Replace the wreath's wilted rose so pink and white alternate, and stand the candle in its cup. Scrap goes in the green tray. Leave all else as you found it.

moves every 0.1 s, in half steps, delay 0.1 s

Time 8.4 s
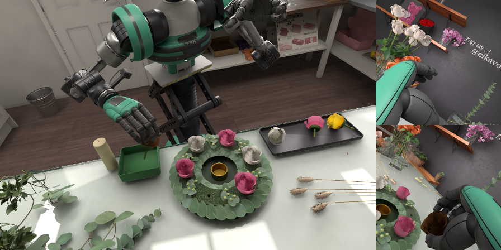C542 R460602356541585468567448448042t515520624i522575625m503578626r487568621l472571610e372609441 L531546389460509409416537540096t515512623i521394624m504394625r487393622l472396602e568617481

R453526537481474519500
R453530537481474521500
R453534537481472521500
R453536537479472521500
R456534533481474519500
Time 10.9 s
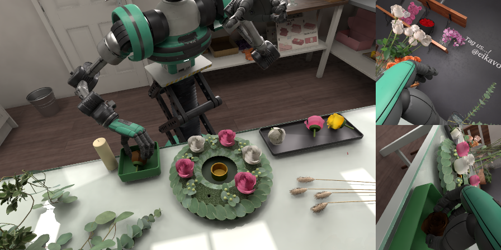C542 R442637370508590456600494505043t514519624i522575625m503578626r487568621l472571610e371610456 L531546389460509409416537540096t515512623i521394624m504394625r487393622l472396602e568617481

Rt500499500i500502500m500502500r500503500l500503500
Rt500499500i500502500m500502500r500503500l500503500
Rt500494500i500506500m500505500r500507500l500507500
Rt500492500i499508500m501507499r500513500l500512500
Rt501494500i499505500m501504499
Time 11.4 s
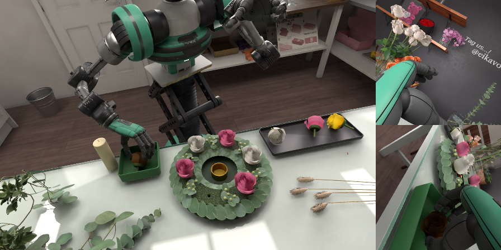C542 R442637370508590456600494505051t514515624i522579625m503582626r487573622l472576610e371610456 L531546389460509409416537540096t515512623i521394624m504394625r487393622l472396602e568617481

Rt501498500i499501500m501499499
hold
hold
R500474502m500499500
R500446504e493490490
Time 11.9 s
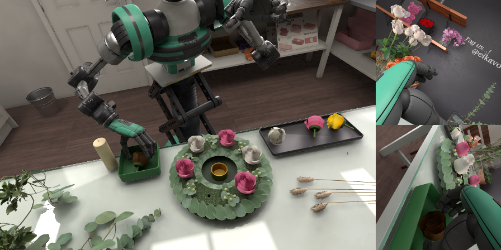C542 R442637370508590456600494505059t515510624i521584625m504584625r487583622l472586610e371610456 L531546389460509409416537540096t515512623i521394624m504394625r487393622l472396602e568617481

R504414506e489484477
R514398507504500498500t500498500i500502500m500502500r500503500l500503500e489478457
R544400503510500499500
R576420501518500501500i500502500m500502500
R602442497522498503500t500497500i500504500m500503500r500503500l500502499
